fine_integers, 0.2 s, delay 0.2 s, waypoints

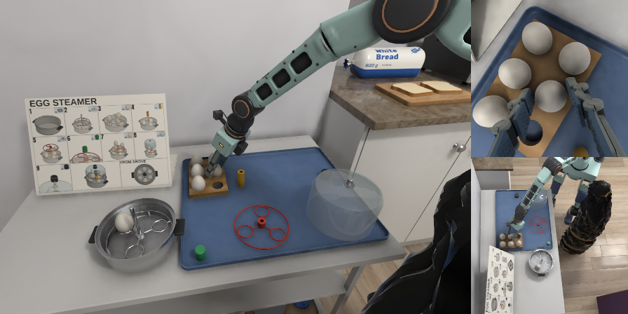R 713 -305 51, 41 -16 -90, -35 -93 0, 48. Base. Camera 485 306 544, 21 -79 -57, -97 -25 0
71299,-30547,5060,29307,-5359,6801,4830,0,0,0

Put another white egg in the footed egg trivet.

71291,-30537,5062,29300,-5358,6812,3892,-10,-30,0
